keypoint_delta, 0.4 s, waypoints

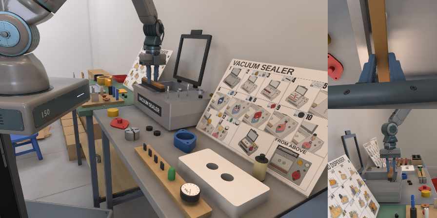R -46 193 957, 0 100 0, 87 0 49, 21. Camera 337, 1 32 95, 100 -3 0

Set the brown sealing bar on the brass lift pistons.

R500513501520500510483500489
